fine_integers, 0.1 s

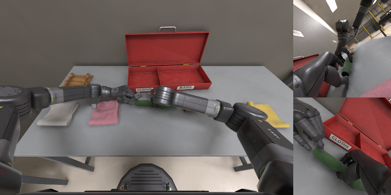R 473 -37 875, 1 6 -100, 100 1 1, 24, tips 15 28 125, 21 67 125, 4 66 125, -13 65 123, -28 64 110. L 475 78 893, -1 -69 -72, 1 72 -69, 22, tips 15 -21 125, 15 -72 126, 6 -44 75, -10 -40 66, -21 -39 60. Base. Head 0 49. Camera 84 1 1397, 64 0 -77, 0 -100 0
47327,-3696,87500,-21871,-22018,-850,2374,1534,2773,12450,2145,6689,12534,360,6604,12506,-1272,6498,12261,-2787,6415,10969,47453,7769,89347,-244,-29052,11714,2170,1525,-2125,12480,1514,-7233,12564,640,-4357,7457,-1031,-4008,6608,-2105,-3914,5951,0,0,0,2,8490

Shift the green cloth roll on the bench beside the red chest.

47340,-3706,87509,-21890,-22004,-852,896,1533,3707,12238,2128,6244,12432,367,6436,12463,-1205,6175,12193,-2771,6426,10962,47549,7530,89330,-246,-29050,11714,2132,1515,-2124,12478,1506,-7197,12564,637,-4361,7470,-1043,-4019,6602,-2067,-3917,5972,0,4,1,4,8486
